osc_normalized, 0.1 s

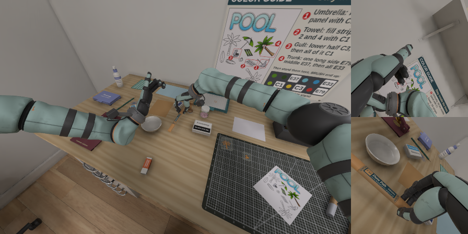R 703 -29 58, 0 0 -100, 46 89 0, 10, tips 13 27 104, 20 50 106, 6 50 105. L 605 33 242, -1 -89 46, -99 -7 -15, 0, tips 55 -80 67, 19 -57 83, 4 -59 87. Base. Head 0 23. Camera 277 0 430, 72 0 -69, 0 -100 0

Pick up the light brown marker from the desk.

[0.011, 0.001, 0.118, 0.000, -0.001, -0.009, 1.00, 0.000, 0.000, 0.000, 0.000, 0.000, 0.000, 0.000, 0.000, 0.000, 0.000, 0.000, 0.000, 0.000, 0.000, 0.000, 1.00, 0.000, 0.000, 0.000, 0.000, 0.000, 0.000, 0.000, 0.000, 0.000, 0.000, 0.000, 0.000, 0.000, 0.000]
